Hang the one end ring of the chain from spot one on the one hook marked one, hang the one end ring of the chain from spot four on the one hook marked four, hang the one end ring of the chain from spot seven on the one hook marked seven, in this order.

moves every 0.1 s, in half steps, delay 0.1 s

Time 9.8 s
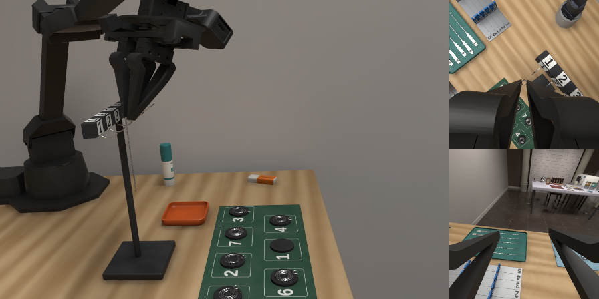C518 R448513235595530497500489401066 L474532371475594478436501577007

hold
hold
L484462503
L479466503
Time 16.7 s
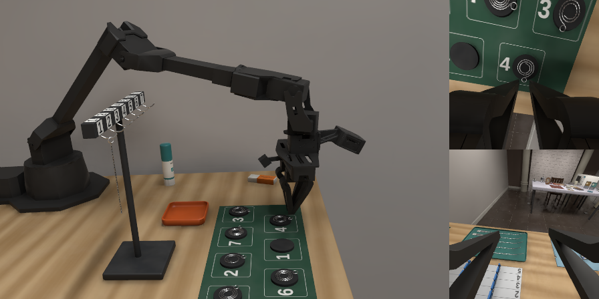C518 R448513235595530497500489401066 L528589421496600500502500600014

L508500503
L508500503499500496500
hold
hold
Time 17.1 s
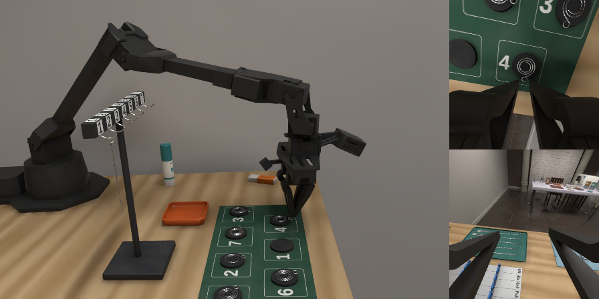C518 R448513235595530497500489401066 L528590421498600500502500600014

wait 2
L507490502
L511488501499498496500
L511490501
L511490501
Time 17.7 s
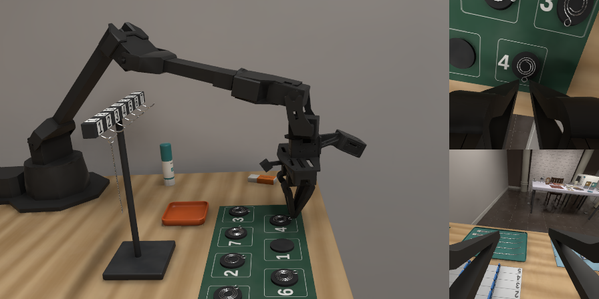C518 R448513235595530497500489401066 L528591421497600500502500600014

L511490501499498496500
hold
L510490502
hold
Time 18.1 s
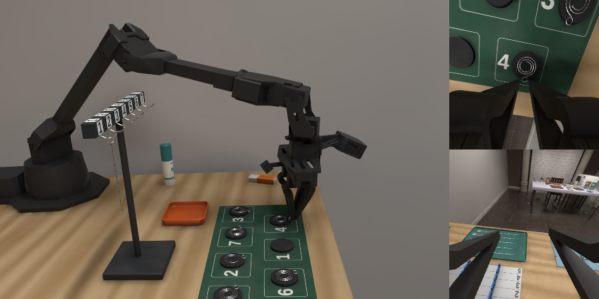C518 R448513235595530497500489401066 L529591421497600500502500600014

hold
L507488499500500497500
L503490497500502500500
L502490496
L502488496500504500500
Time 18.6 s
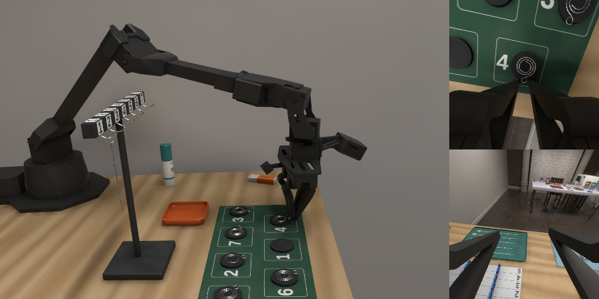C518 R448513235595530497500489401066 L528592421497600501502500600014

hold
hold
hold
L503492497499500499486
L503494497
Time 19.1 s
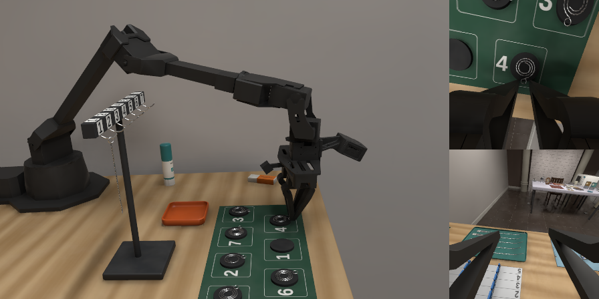C518 R448513235595530497500489401066 L528592421496600501503499600014

hold
L503496500
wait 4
L504460499496498493500
L507428496495498488500
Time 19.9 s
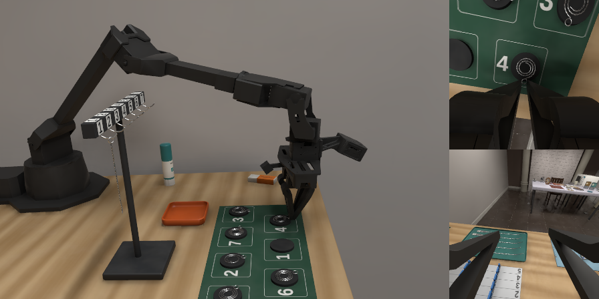C518 R448513235595530497500489401066 L528592421496600501503500600007

L503402495492498483500
L502376493489496475500
L496352493484494464500
L490342492480490456500
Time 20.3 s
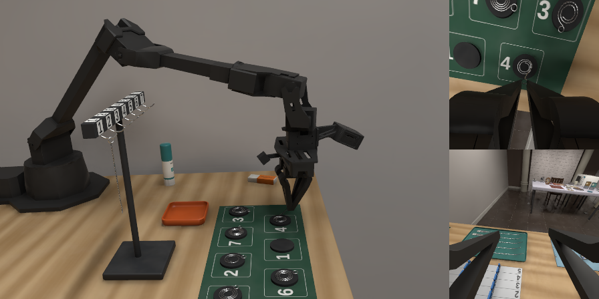C518 R448513235595530497500489401066 L527584421501600498501502600007

L485332495477488451500
L479328497476486449500
L477322499474484450500
L477318499474482453500
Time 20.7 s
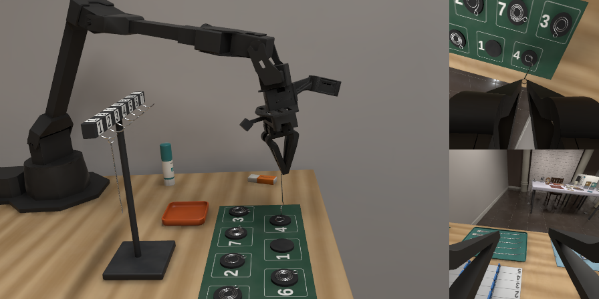C518 R448513235595530497500489401066 L525565421523597489495512599007

L475310496475482463500
L468312491477480475500
L453340475483478496500
L438370458488478514500
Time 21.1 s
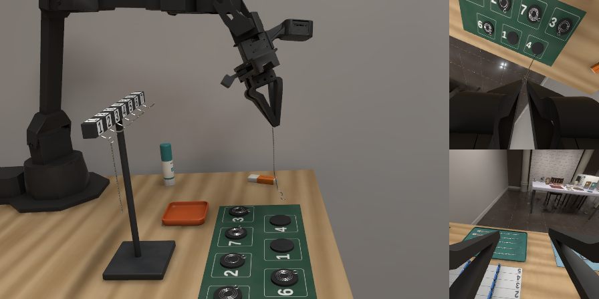C518 R448513235595530497500489401066 L521544420534592483485523596007

L415400439492480526500
L398424428494482535500
L384446419498486540500
L378466416502488544500
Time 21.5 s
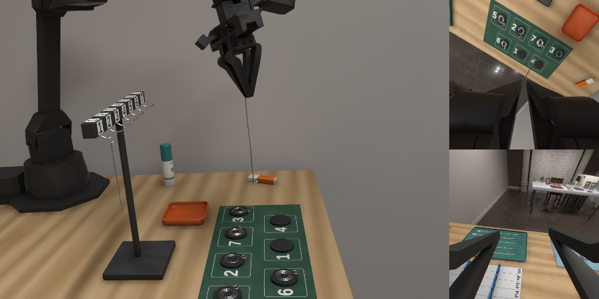C518 R448513235595530497500489401066 L507533411519597484470521593007

L376482415505490544500
L373490418508492544500
L379496428508494541500
L390498443507496534500
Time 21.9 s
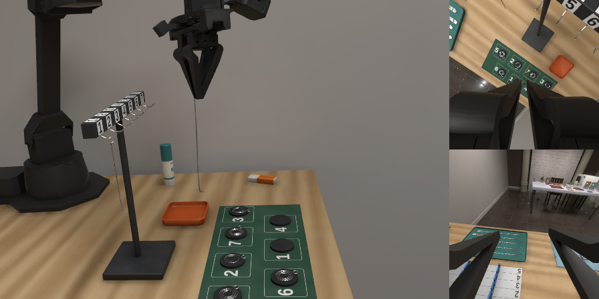C518 R448513235595530497500489401066 L488532399495599489460508591007

L407484462503498521500
L422470479498498510500
L442468490
L458462498492500497500
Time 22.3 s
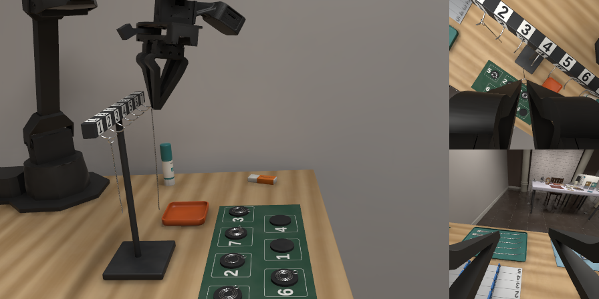C518 R448513235595530497500489401066 L476534394484598492458501591007

hold
L483466502
hold
hold
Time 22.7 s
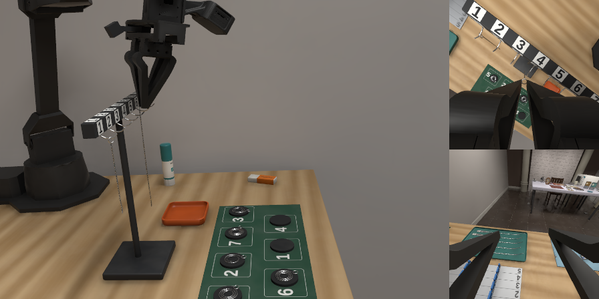C518 R448513235595530497500489401066 L474533394484598491458502591007

hold
hold
hold
hold
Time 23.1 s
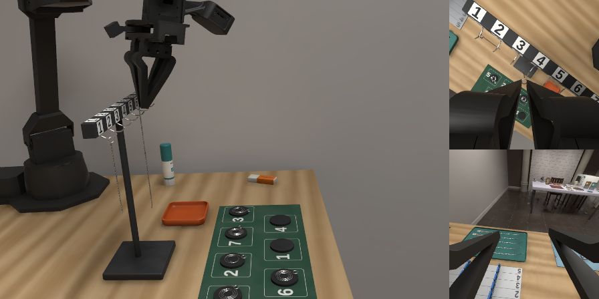C518 R448513235595530497500489401066 L474533394484598491458502591007

hold
hold
hold
L489472502495500494500
L487474504496500496500
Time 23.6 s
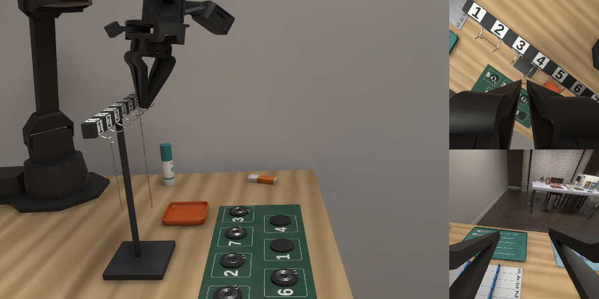C518 R448513235595530497500489401066 L474533394484598491458502591007

L484478503
L484478503497502497500
L484478503
L487476504
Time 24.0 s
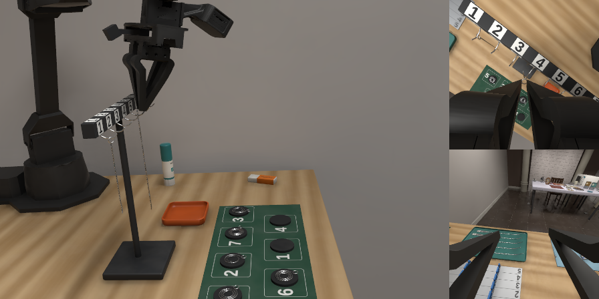C518 R448513235595530497500489401066 L473534394483598492459500591007

L487476504
hold
hold
hold
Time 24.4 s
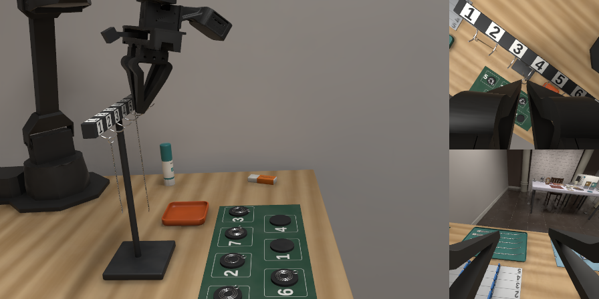C518 R448513235595530497500489401066 L472535394482598493459499591007

L491476505495502494500
L491480505
L490482507
L490482507493502495500
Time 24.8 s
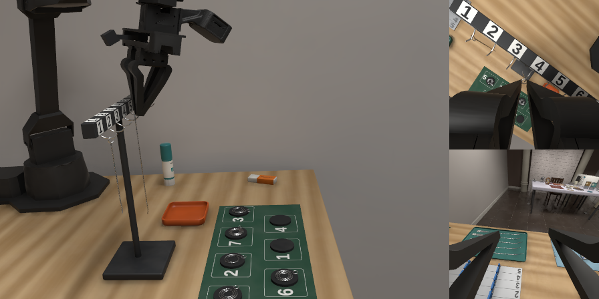C518 R448513235595530497500489401066 L472536394482598493459499591007

hold
hold
hold
hold
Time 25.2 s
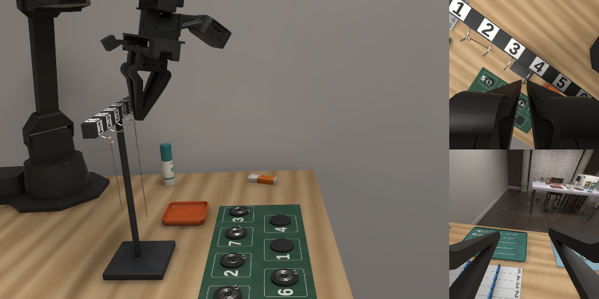C518 R448513235595530497500489401066 L472537394481598493460499591007

hold
hold
hold
hold
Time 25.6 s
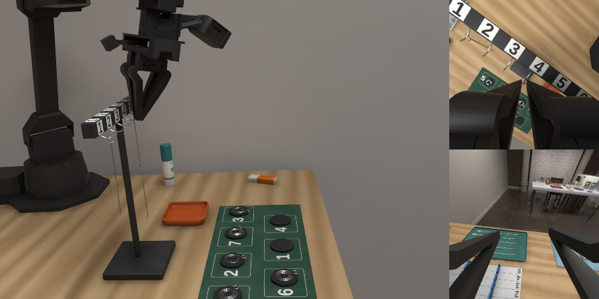C518 R448513235595530497500489401066 L472537394481598493460499591007

hold
L497474503496500496510
L498480504497500497507
L500480503
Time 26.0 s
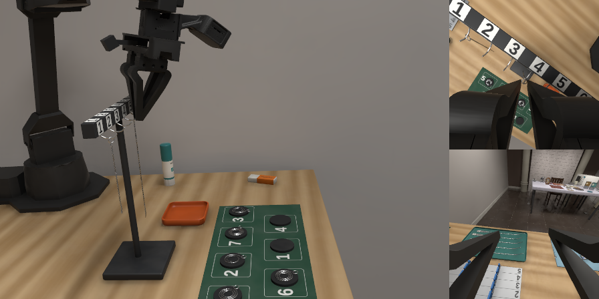C518 R448513235595530497500489401066 L472537394481598493460498592014

hold
hold
L501482501
hold
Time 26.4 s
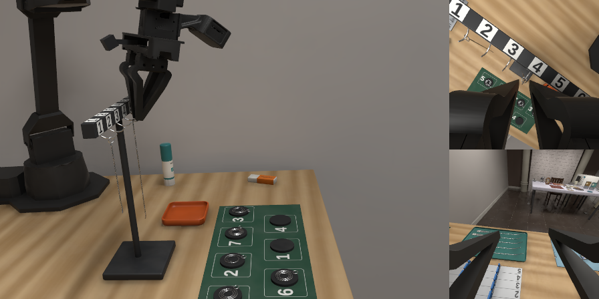C518 R448513235595530497500489401066 L472537395481598494460498592014

hold
hold
L516478499497496494500
L530472500498492491500
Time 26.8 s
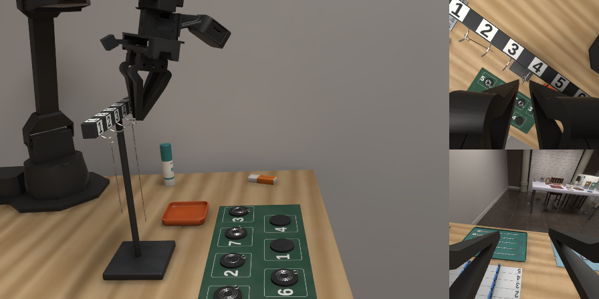C518 R448513235595530497500489401066 L472536395481598493460498592014

L544460507494484481500
L552454513489478472500
L558456520485474465500
L562456527484470461500
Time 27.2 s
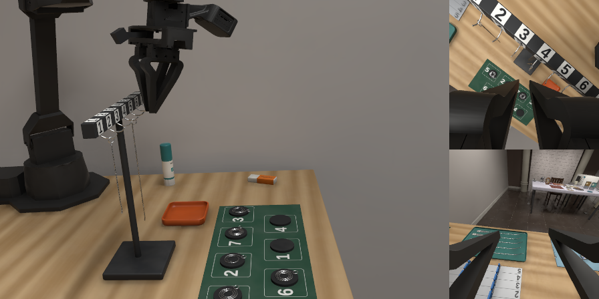C518 R448513235595530497500489401066 L479534395490599490452504587014

L560458540482468459500
L561466550482466459500
L562476560481466461500
L562488566482464465500
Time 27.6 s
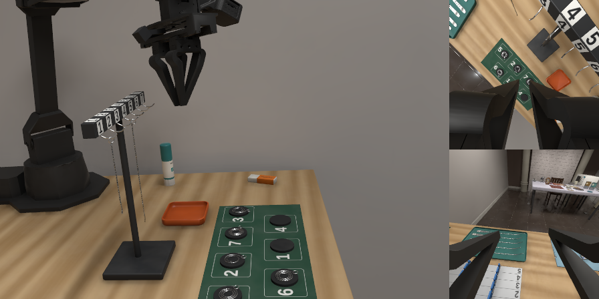C518 R448513235595530497500489401066 L489534401510598484440519577014

L556506562486468472500
L548522554491472484500
L540534545495476491500
L533544540497478497500
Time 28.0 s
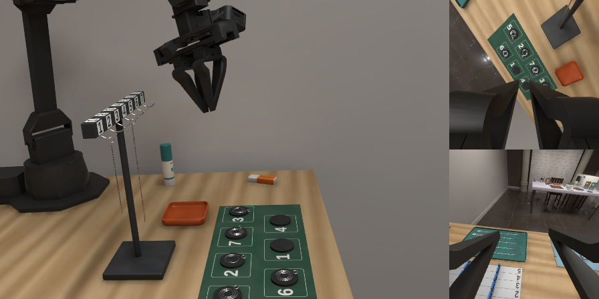C518 R448513235595530497500489401066 L497540408521596482430528566014

L532566539498476504500
L532592536502474511500
L532618533505474520500
L528630528507476523500
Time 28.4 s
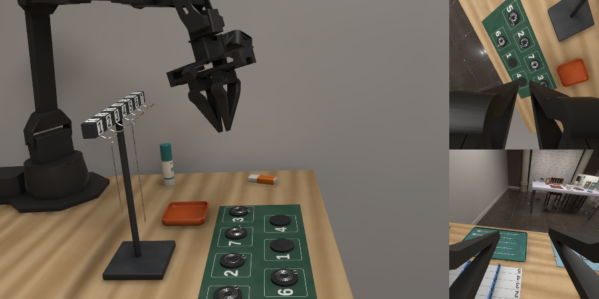C518 R448513235595530497500489401066 L502552414519597486421524557014

L523634522509480525500
L516634518509484525500
L514620509507488520500
L512604505506490516500
